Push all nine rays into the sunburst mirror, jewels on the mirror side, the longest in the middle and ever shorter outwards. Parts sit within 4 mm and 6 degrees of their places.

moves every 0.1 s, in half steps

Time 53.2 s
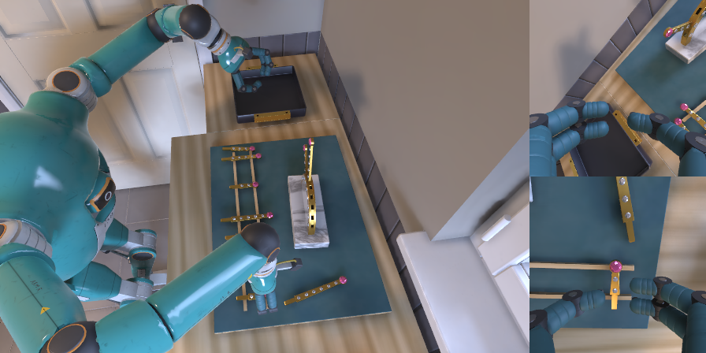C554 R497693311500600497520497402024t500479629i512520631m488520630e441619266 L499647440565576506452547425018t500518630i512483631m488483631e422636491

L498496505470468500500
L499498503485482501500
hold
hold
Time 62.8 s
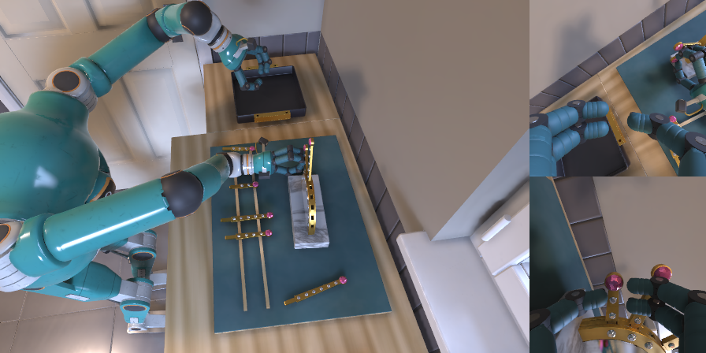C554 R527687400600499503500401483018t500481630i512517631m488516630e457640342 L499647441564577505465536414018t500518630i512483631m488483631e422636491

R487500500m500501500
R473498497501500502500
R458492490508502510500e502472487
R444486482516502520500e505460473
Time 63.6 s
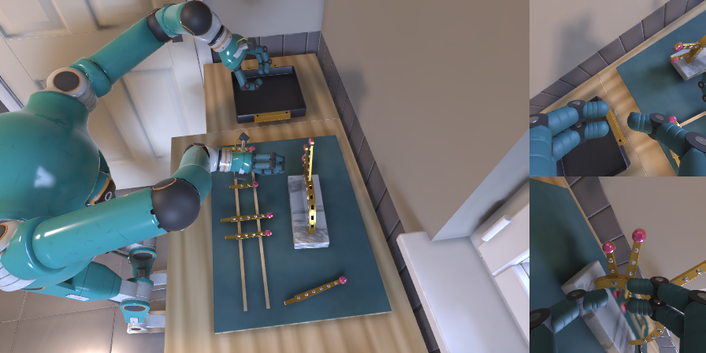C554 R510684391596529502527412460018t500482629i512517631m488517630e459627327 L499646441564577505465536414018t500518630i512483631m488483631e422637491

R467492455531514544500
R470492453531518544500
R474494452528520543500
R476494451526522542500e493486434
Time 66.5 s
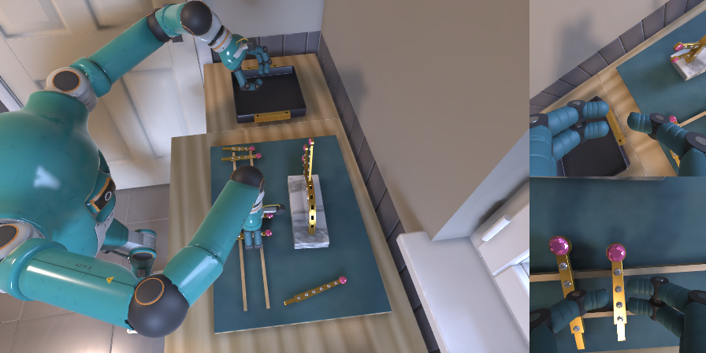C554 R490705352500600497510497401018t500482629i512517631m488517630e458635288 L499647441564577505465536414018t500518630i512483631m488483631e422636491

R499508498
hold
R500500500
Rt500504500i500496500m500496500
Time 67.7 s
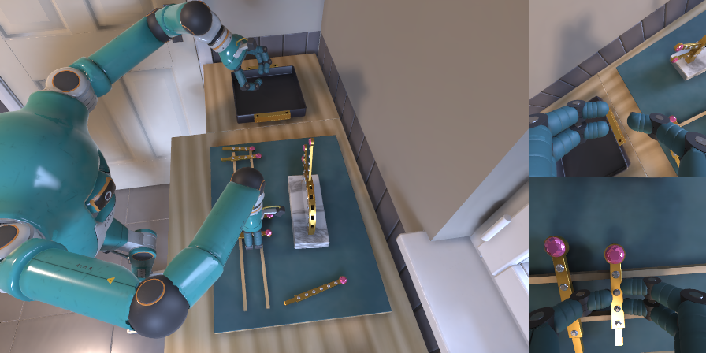C554 R490706352500600497510497401008t500486629i512511630m488511630e458636288 L499647441564577505465536414018t500518630i512483631m488483631e422636491

R500494500t500503499m500498500
R500486500t500504499i500498500m500497499
R500474500t500504498i500497499m500496498
R500468500t500505498i500496498m500495498
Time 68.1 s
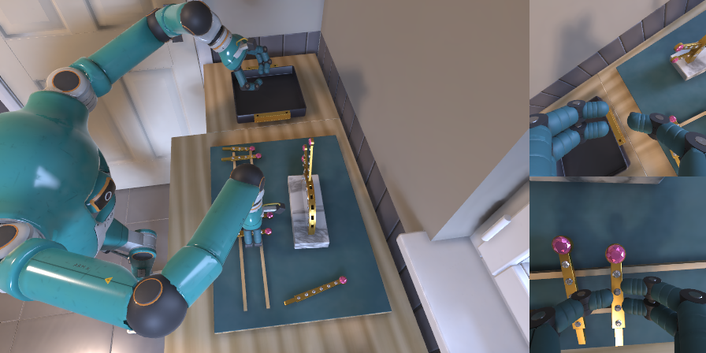C554 R490702352500600497510497401007t500487629i512511631m488511631e457634287 L499647441564577505465536414018t500518630i512483631m488483631e422636491

R500478500
Rt500506497i500495498m500494498
Rt500507496m500494497
Ri500494497m500493496
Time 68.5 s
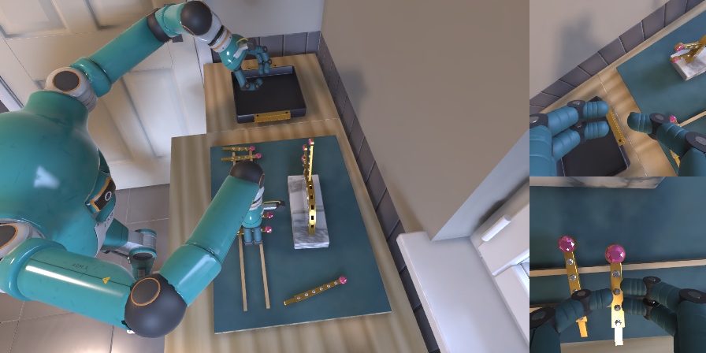C554 R490700352500600497510497401007t500487630i512511631m488511631e457633287 L499647441564577505465536414018t500518630i512483631m488483631e422636491

R500496500500498500500t500508495
R502476506500494494500
R505454513500490483500
R507444525499482473500
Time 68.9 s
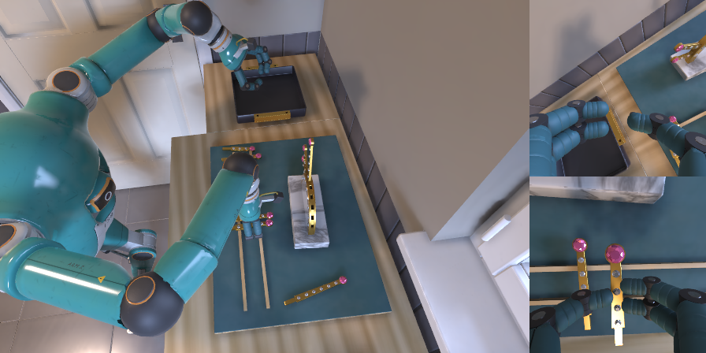C554 R491693354509600497516496401007t500487630i512511631m488511631e457630287 L499647441564577505465536414018t500518630i512483631m488483631e422636491

R510442535497476463500
R513446542496476459500e495462517
R514452544495478457500e497466522
R517458547493478458500e500472530
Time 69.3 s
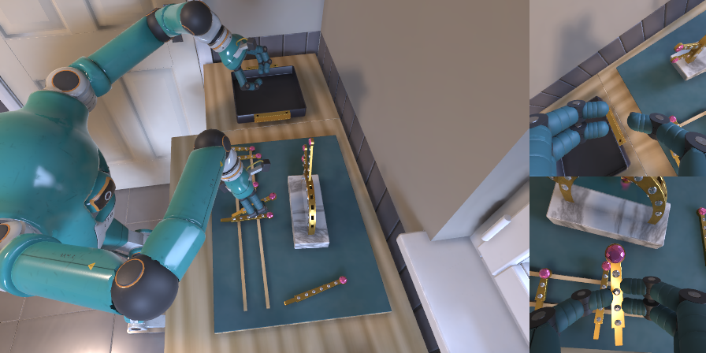C554 R495682363540591498530485406007t500487630i512511631m488511631e456623291 L499647441564577505465536414018t500518630i512483631m488483631e422636491

R519464546491480458500e501476533
R520464548491482457500
R520466548492484454500
R522468549490486455500
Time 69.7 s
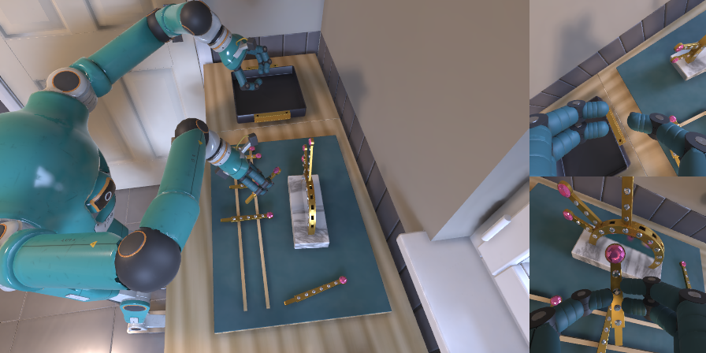C554 R500673374569573500534467412007t500487630i512511631m488511631e456618299 L499647441564577505465536414018t500518630i512483631m488483631e422637491

R524470549491488457500
R528472547493490456500
R530474547492492454500e510520552
R532476548492494454500e517542551
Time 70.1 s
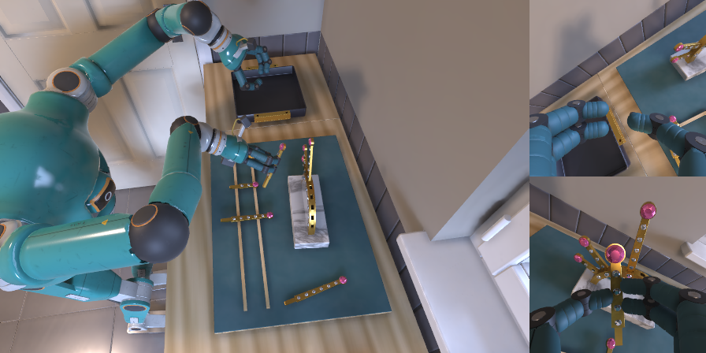C554 R507666385589546501526451417007t500487630i512511631m488511631e458619311 L499647441564577505465536414018t500518630i512483631m488483631e422637491

R534480547493496456500e516556545 Le500500500
R539482543494496455500e514562539
R544486539496496455500e512566532
R548492532499496456500e508568529
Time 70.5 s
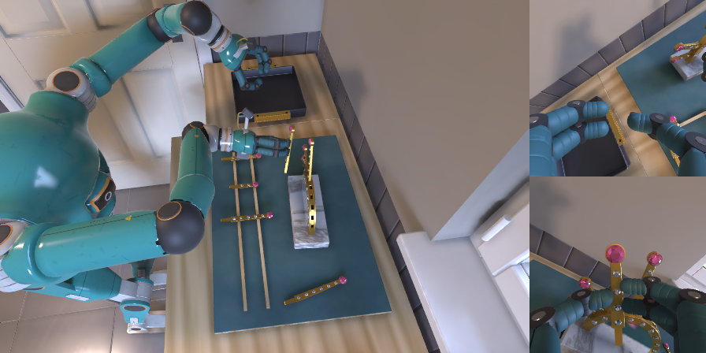C554 R515662393598518502512442420007t500487630i512511631m488511631e461633320 L499647441564577505465536414018t500518630i512483631m488483631e422637491

R551498522499498462500e506566521
R548506510499498475500e505560507
R541506502499498485500e503546497
R523504498e501526496
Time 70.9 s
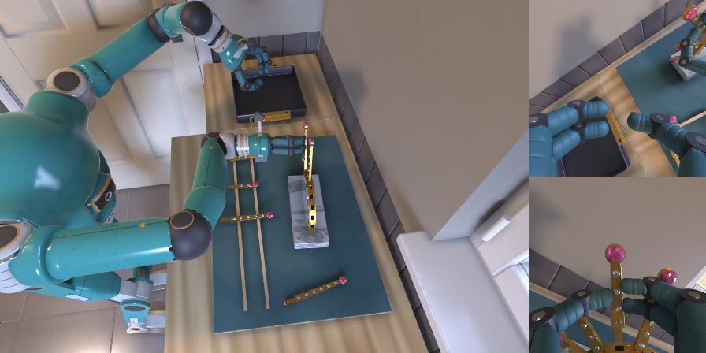C554 R526663396600498502500440420007t500487630i512511631m488511631e462645323 L499647441564577505465536414018t500518630i512483631m488483631e422637491

R506502500
hold
hold
R502506493502500499500
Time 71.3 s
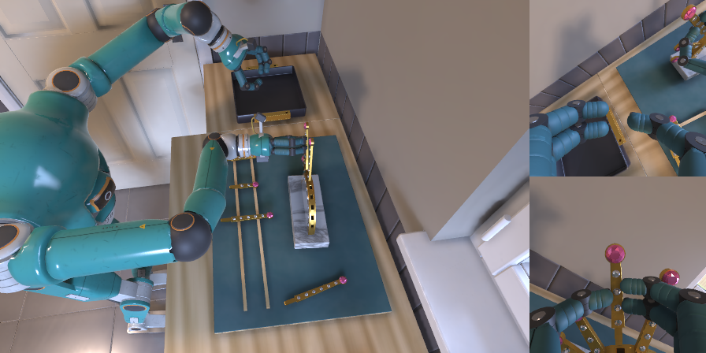C554 R526663396600497503500440420007t500487630i512511631m488511631e462646322 L499647441564577505465536414018t500518630i512483631m488483631e422636491

R506514487502502499500e501520491
R504516488e501526491
R502510493e501522491
R500508494e500520494
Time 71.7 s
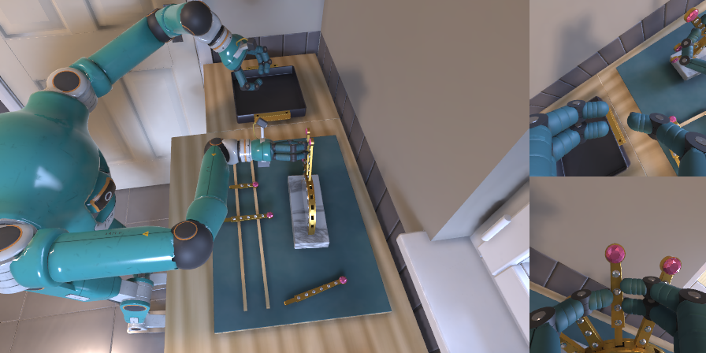C554 R527666394600497502500440420007t500487630i512511631m488511631e462651320 L499647441564577505465536414018t500518630i512483631m488483631e422637491

R500510494e499520492
hold
R501504497
hold
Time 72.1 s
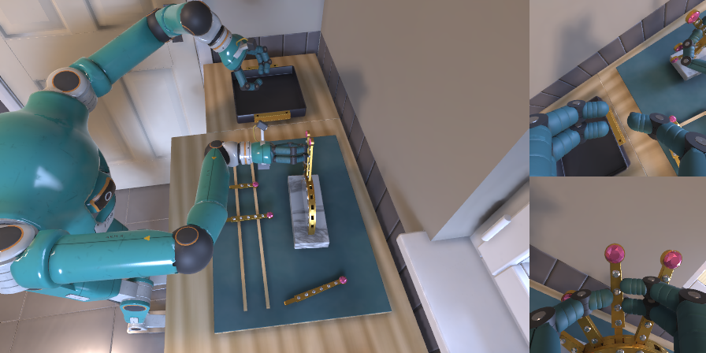C554 R527667393600497502500440420007t500487630i512510631m488511631e462653319 L499647441564577505465536414018t500518630i512483631m488483631e422636491

hold
R499506496
R499512492e498520490
R500516489e497528486
R500516489e498524488
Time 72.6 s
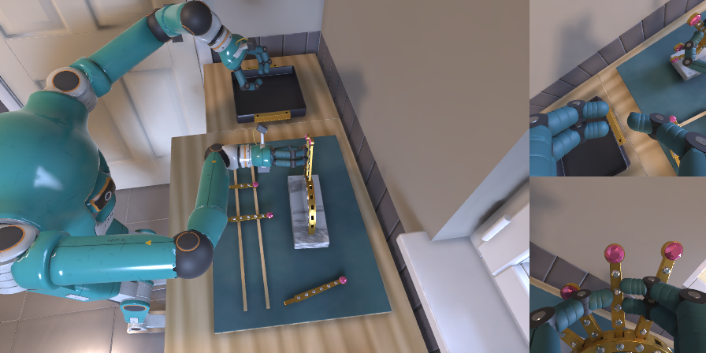C554 R527669391600497502500440420007t500487630i512510631m488511631e462657317 L499647441564577505465536414018t500518630i512483631m488483631e422636491

R501512491e498516490
R500508494t500507496i500496498m500494497e500508494
Rt500502499i500498499m500498499
R499502498t500499500i500501500m500501500
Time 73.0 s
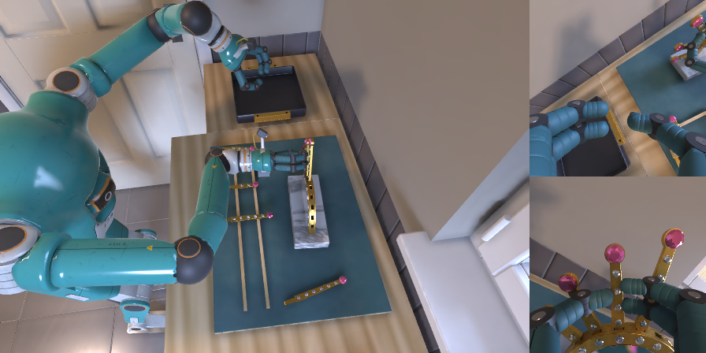C554 R527671390600497502500440420007t500487630i512510631m488511631e462659316 L499647441564577505465536414018t500518630i512483631m488483631e422637491

Rt500498500i500502500m500502500
Rt500496500i500504500m500504500
Rt500495500i500505500m500505500
Rt500497500i500505500m500504500
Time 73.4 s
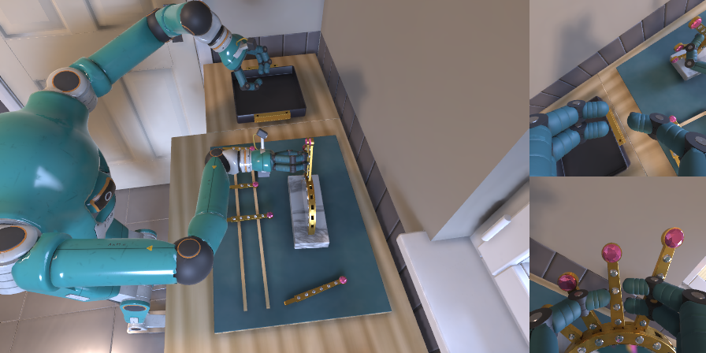C554 R527671390600497502500440420014t500483630i512514631m488514631e462659316 L499647441564577505465536414018t500518630i512483631m488483631e422636491

hold
hold
hold
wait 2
R487500500e497516499
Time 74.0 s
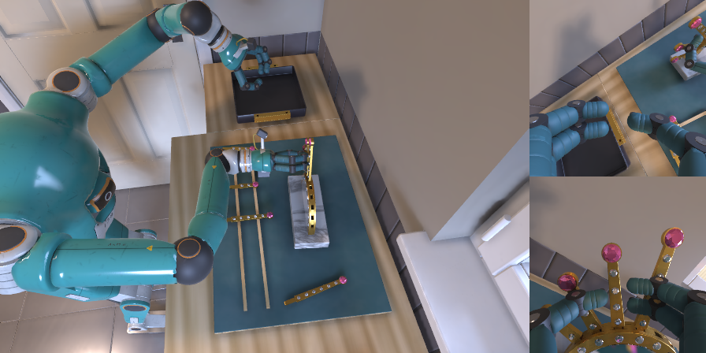C554 R527671390600497502500440420018t500481630i512517631m488517631e462659316 L499647441564577505465536414018t500518630i512483631m488483631e422636491

R474500499501500502500e495528493
R461496486502500510500e499512479
R457492469504500522500
R467492450505502532500
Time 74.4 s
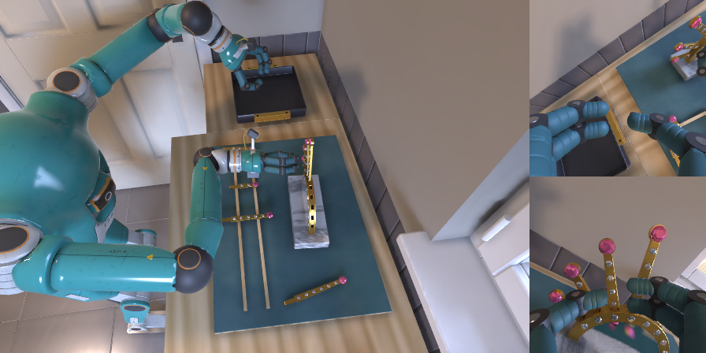C554 R519670386600506502505442419018t500481630i512517631m488517631e461662311 L499647441564577505465536414018t500518630i512483631m488483631e422637491

R479500437506504540500
R492506431505504543500e496482436
R499506428505504543500e493476434
R505506426505504543500e489480436
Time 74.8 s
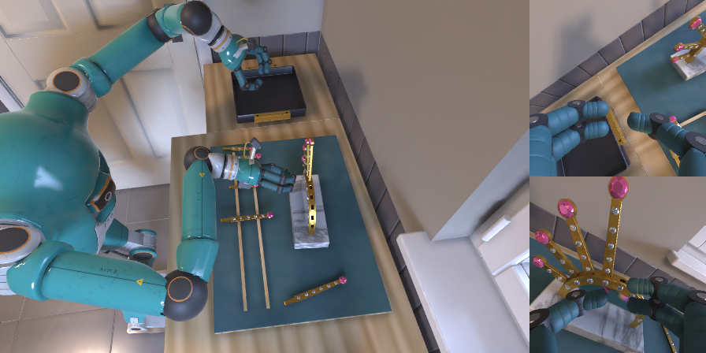C554 R517672371593536500520449416018t500481630i512517631m488517631e460658297 L499647441564577505465536414018t500518630i512483631m488483631e422637491

R509510424505504543500e486484439
R511514426505506543500e485484446
R513514425505506543500e484474450
R515514424505506543500e485472452
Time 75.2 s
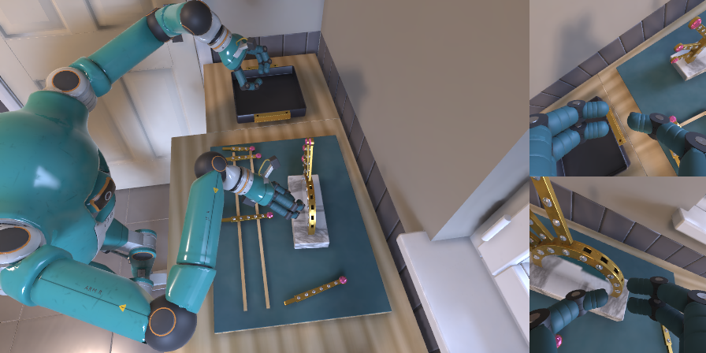C554 R519675355577564499532461413018t500481630i512517631m488517631e457654284 L499646441564577505465536414018t500518630i512483631m488483631e422636491

R515516424505506543500e486480462
R518516426505506543500e488486472
R520516427502508542500
R520522427502508542500
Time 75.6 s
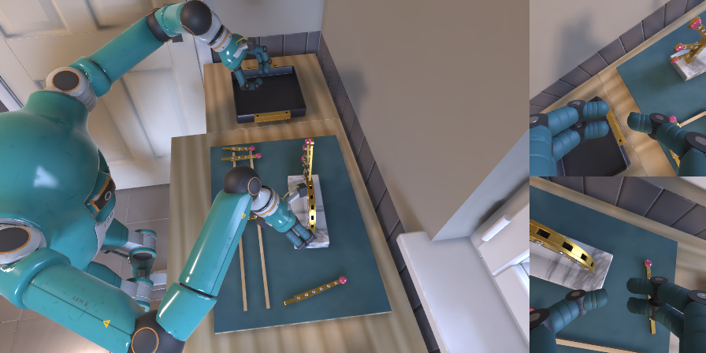C554 R522679338552585498538475411018t500481630i512517631m488517631e454650278 L499646441564577505465536414018t500518630i512483631m488483631e422636491

R518524427502508542500
R519526429500508542500
R519528434500508542500
R517532443501508538500
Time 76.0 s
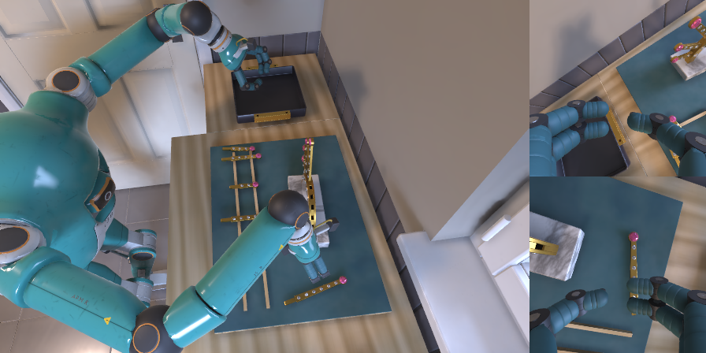C554 R525684324525597498538488408018t500481630i512517631m488517631e456649280 L499647441564577505465536414018t500518630i512483631m488483631e422636491

R516534450499506532500
R511534466498504524500
R506532481499504515500
R503520490
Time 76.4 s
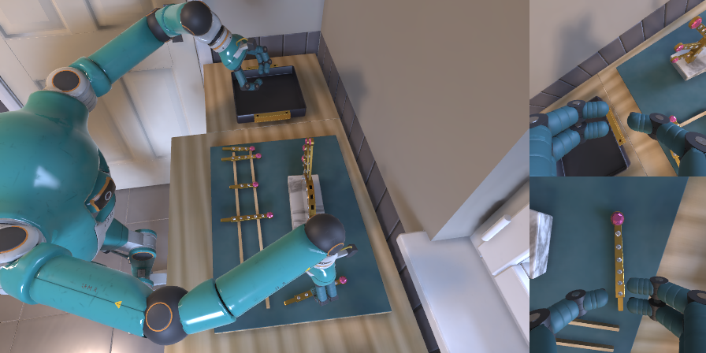C554 R527693315502600498536498407018t500481630i512517631m488517631e458649288 L499647441564577505465536414018t500518630i512483631m488483631e422636491

hold
hold
hold
R502518499500502500500
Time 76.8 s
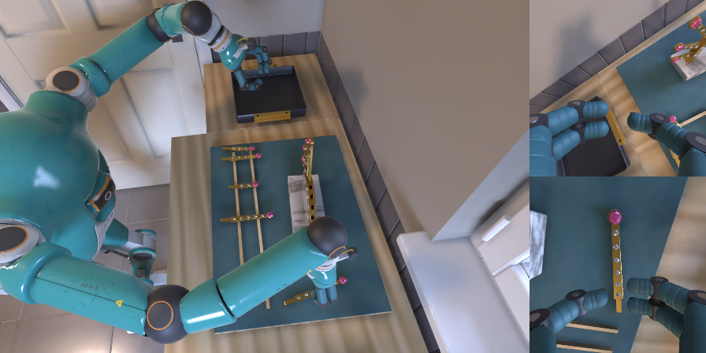C554 R527694314502600498536497407018t500481630i512517631m488517631e458649288 L499647441564577505465536414018t500518630i512483631m488483631e422636491

R502534499
R503546501
R503548501
R502542499
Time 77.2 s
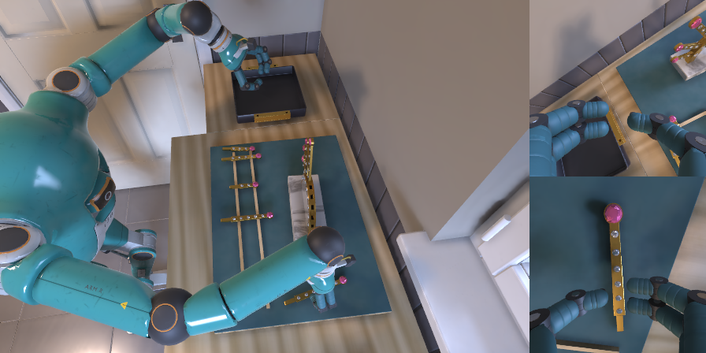C554 R528703314501600498535497406018t500481630i512517631m488517631e458654288 L499647441564577505465536414018t500518630i512483631m488483631e422636491

R502530499
R500522500
R500516500
hold
